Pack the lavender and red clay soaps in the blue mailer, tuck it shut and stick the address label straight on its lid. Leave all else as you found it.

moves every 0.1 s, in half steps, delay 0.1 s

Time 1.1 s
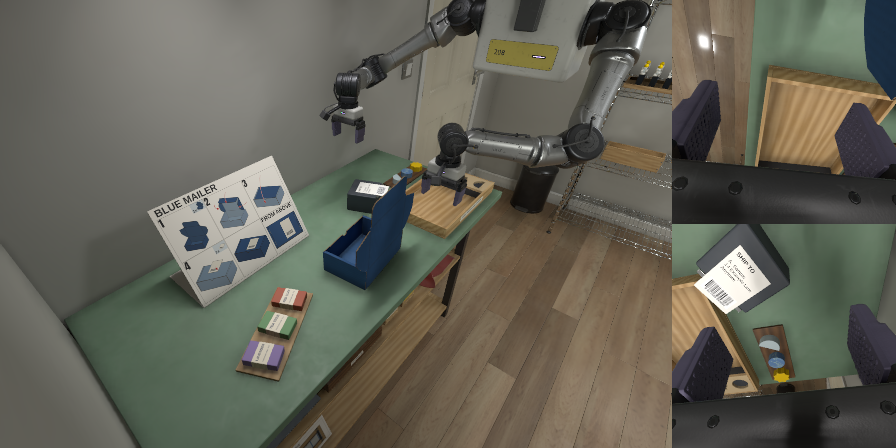C537 R508626548500600500426500567094e534589625 L576643474500600500426500567094e658601469

hold
R522504481500490500500 L523480489500522500500
R559508451500476500500 L556448475500558500500
R588514428500458500500 L584424458500584500500
R595514426500442500500 L591418455500592500500
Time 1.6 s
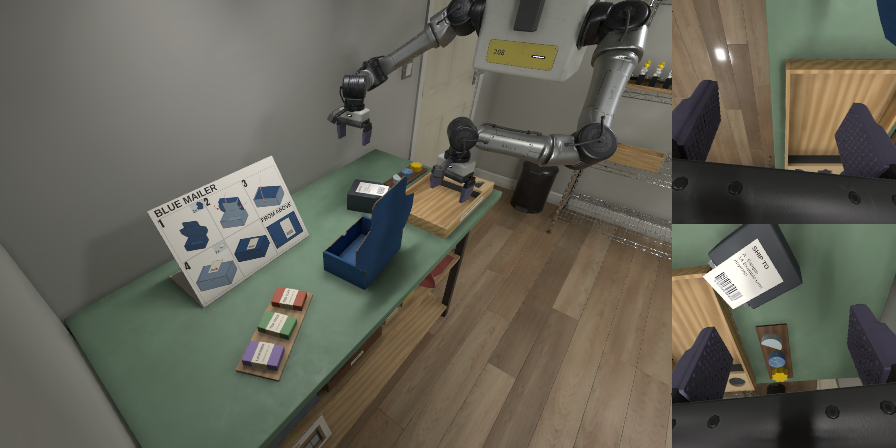C537 R516627542500600500418500558094e535591622 L584636471500600500446500584094e663599464

R592512434500430500500 L587420460501592498500
R594512438500422500500 L587418460501594498500e577434430
R594512440500416500500 L588422458500594500500e582414426
R591512445498414499500 L589430457500592500500e586414437
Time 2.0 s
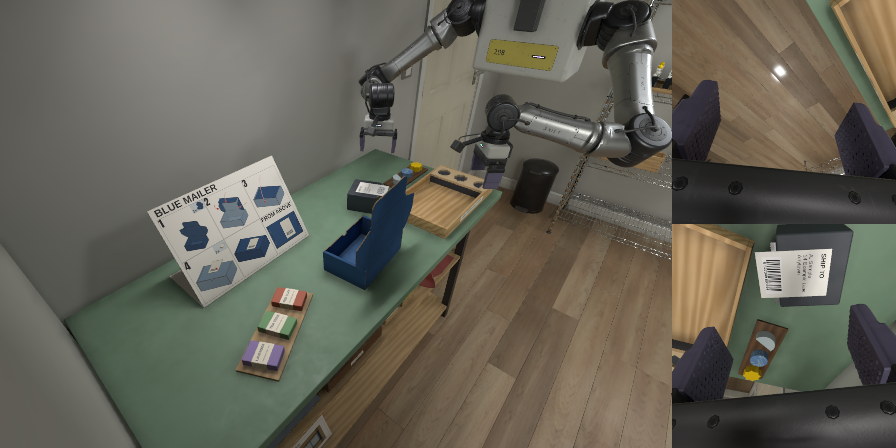C537 R536630528500600500400500509094e536595610 L602619462500600500510500600094e679588449

R586512452500414500500 L591452458501592498500
R582510456500414500500 L590478460501594498500
R581510461501414498500 L590496460501594498500
R579510464501414498500 L588500458500594500500
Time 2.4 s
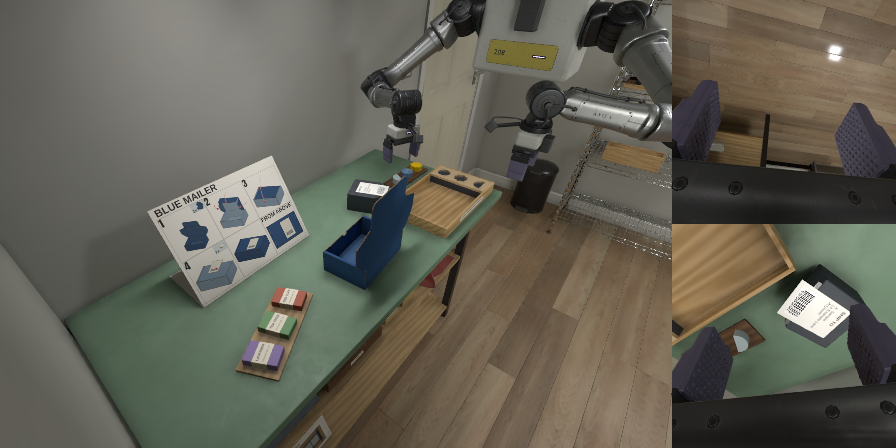C537 R554632518500600500414500448094e538597599 L621611454500600500570500572094e698574439

R568508468500424500500 L589498457500594500500
R551506478498444499500 L591500458500594500500
R528504489500468500500 L576500464500582500500
L558500476500562500500
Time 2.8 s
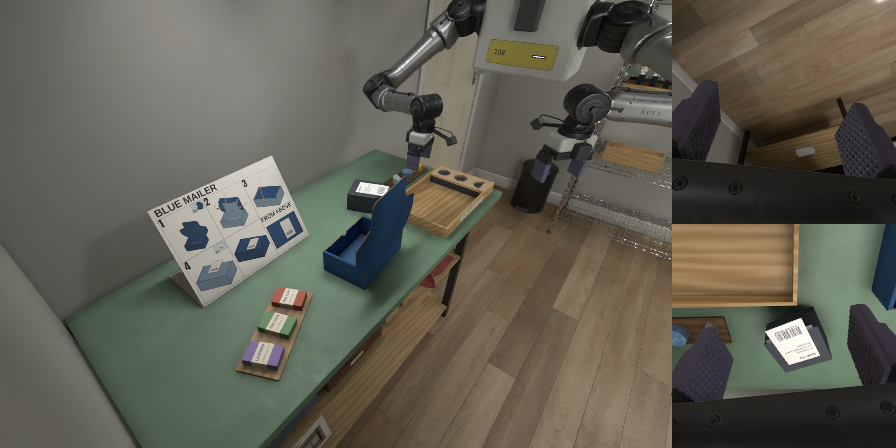C537 R567634512500600500449500414094e539597589 L640611445500600500599500513094e719566439

R500500500500498500500 L532500484500536500500
hold
hold
L500500500498500499500
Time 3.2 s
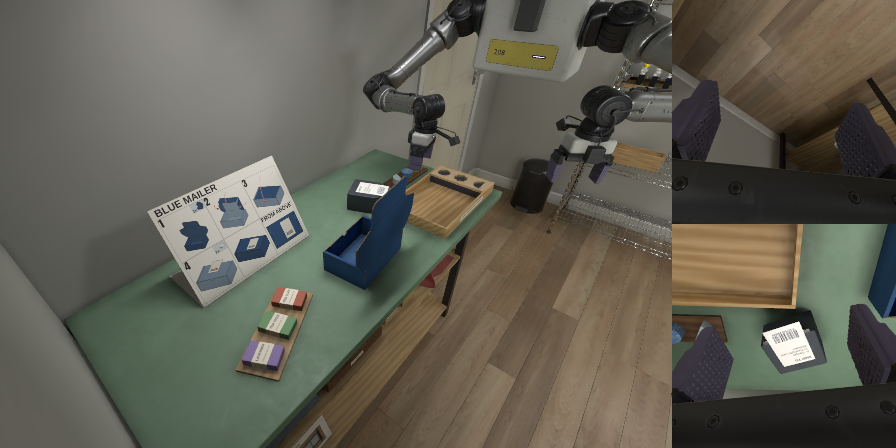C537 R567634512500600500451500413094e539597588 L645611442500600500600500490094e727563440

hold
L500500500500500500500
R500494500 L499494502
R500482500e500482500 L500482500e500480500
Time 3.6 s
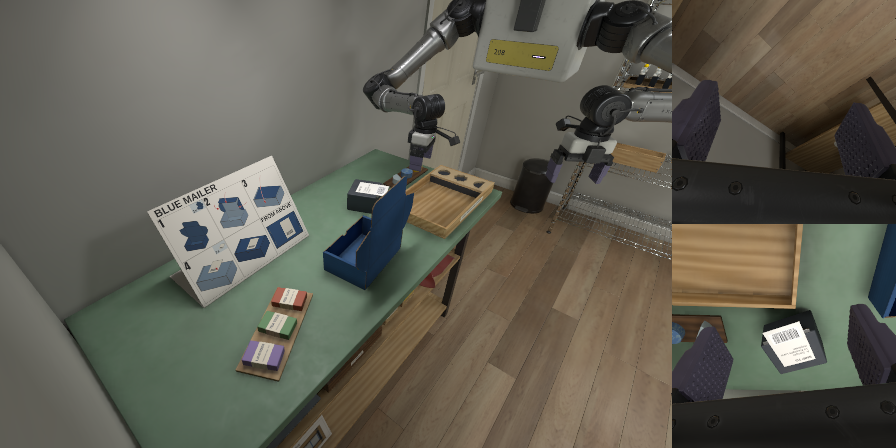C537 R567634512500600500451500413094e539597588 L646611442500600500600500490094e727563440

R498464499e500464500 L500464500e500462500
R498450499e500452500 L500452497e500450500
R500446500e498452499 L500446500e498450499
R502450501e498454499 L500450500e500454500
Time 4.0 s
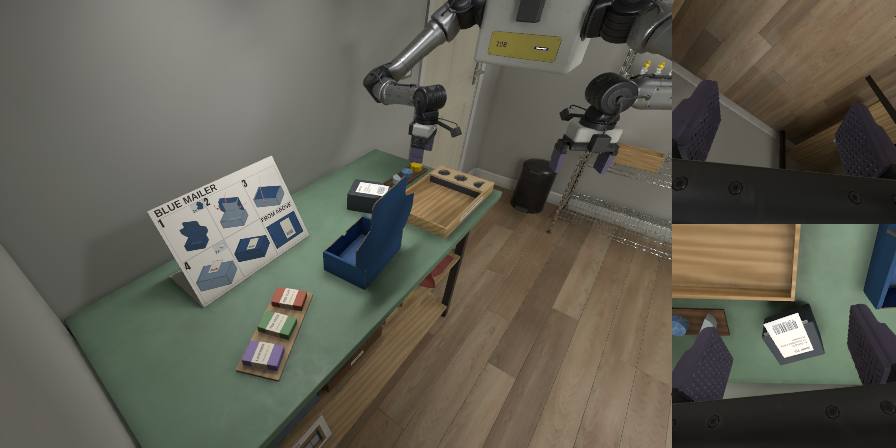C537 R567626512500600500451500413094e539591588 L646603442500600500600500490094e727556440

R500456500e498456499 L500454500e500456500
R500460500e500458500 L500458500e500458500
R500464500e502460501 L500462500e500460500
R500476500e503468502 L500476500e499468502
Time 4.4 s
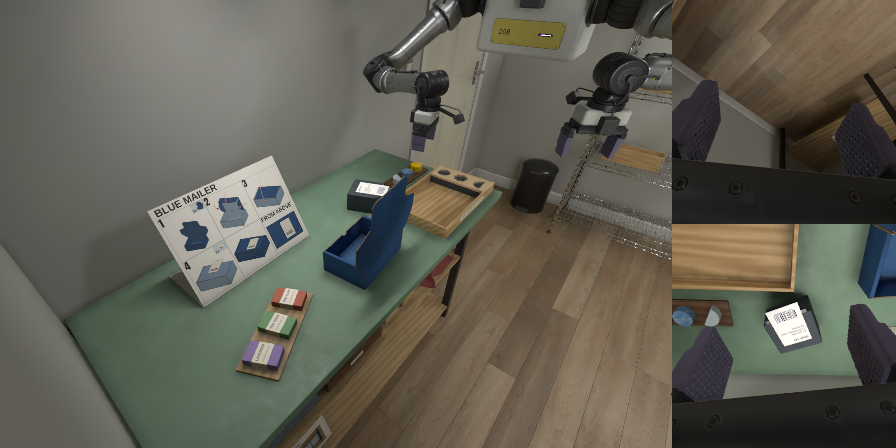C537 R567616512500600500451500413094e539581588 L646593442500600500600500490094e727547440

hold
hold
hold
hold
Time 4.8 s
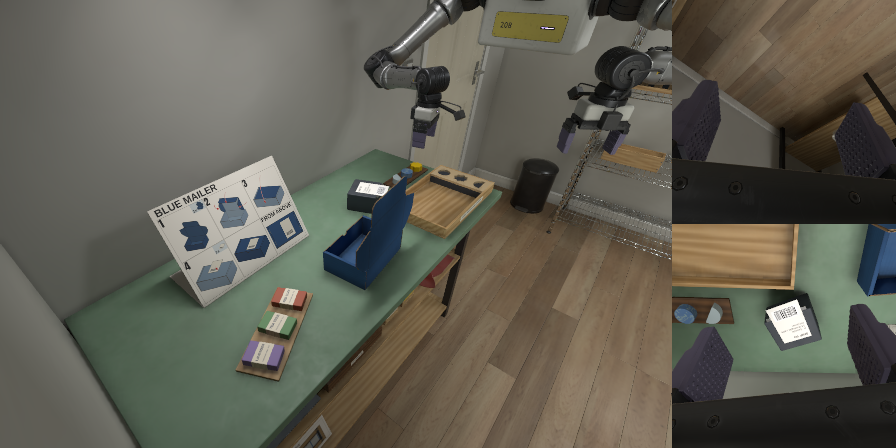C537 R567614512500600500451500413094e539577588 L646591442500600500600500490094e727543440

hold
B501500499
B503500496
B506500490
B510500484
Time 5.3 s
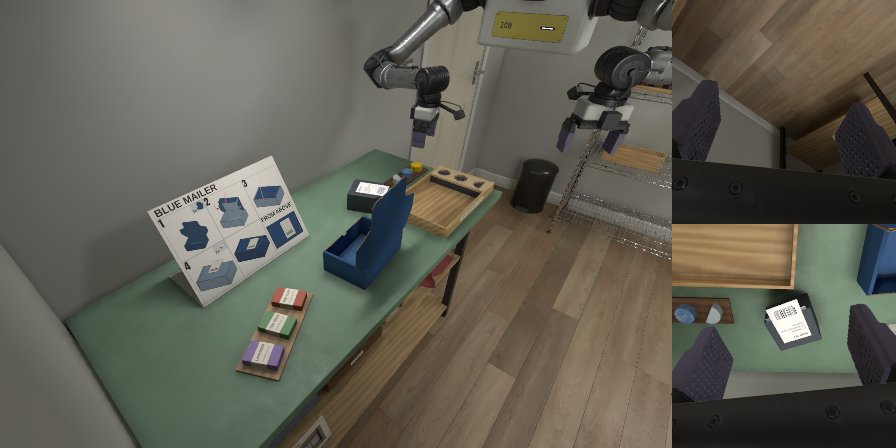C537 R567614512500600500450500413094e539577589 L645591442500600500599500490094e726543439

B514500478
B519501473
B523501467
B527501462
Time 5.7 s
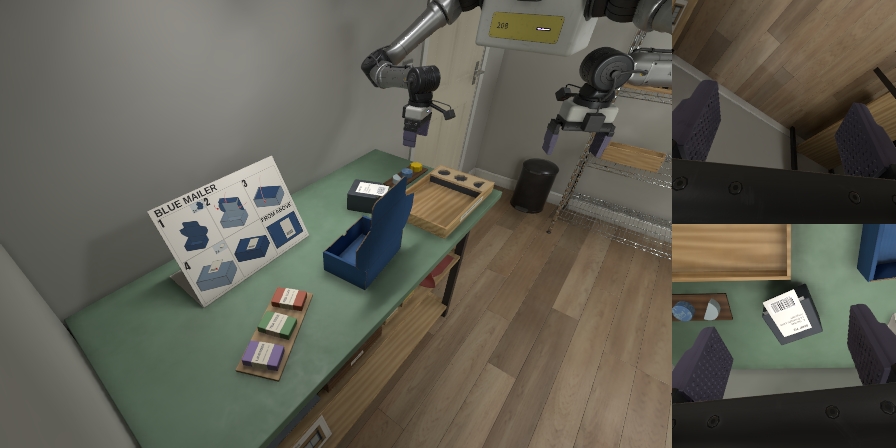C537 R560614514500600500445500416094e537577592 L633591439500600500599500484094e715543431

B530503457
B535505452
B539506448
B544508443
